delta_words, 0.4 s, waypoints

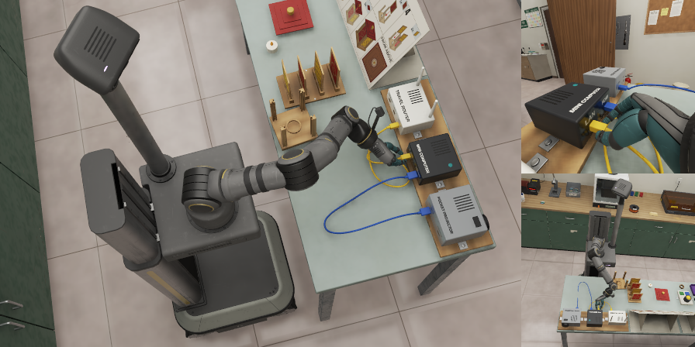R 286 1660 683, 70 69 16, 26 -5 -96, 6, tips 12 27 104, 13 55 106, 6 38 53. Base. Camera 1705, -7 93 36, 100 8 0

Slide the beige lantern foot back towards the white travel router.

R left 25 up 35 near 5 tipaway 0 open 7t500494500i500502499m500499508 B500500500
